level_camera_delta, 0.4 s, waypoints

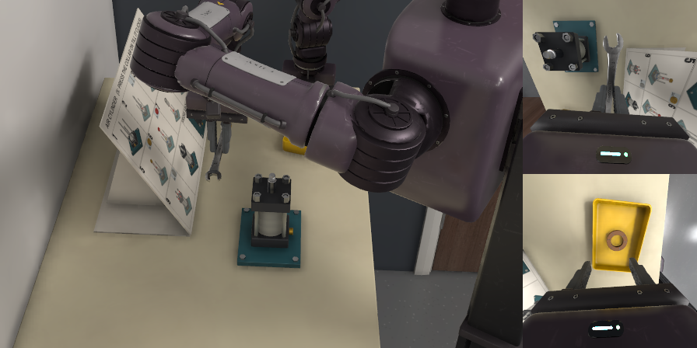R 115 1061 1449, 0 100 0, 99 0 -12, 70. L -62 964 1212, 0 100 1, -99 0 14, 12. Base. Camera 1995, 1 65 76, 100 -2 0

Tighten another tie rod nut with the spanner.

R500500500500500500500 L498510518500427501488 B500500500
